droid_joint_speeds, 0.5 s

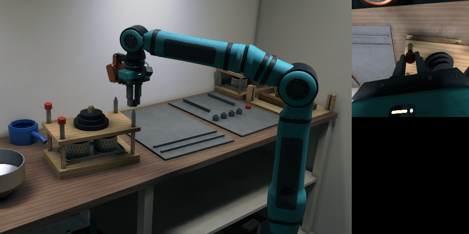R joints -51 -3 89 0 94 24, 411 435 235, 0 0 -100, -45 89 0, 24. Base. Camera -971 903 749, 85 -39 -36, -40 -92 6

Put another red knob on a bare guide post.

[0.00, -0.01, 0.07, 0.00, -0.06, 0.00, 1.00, 0.000, 0.000, 0.000]
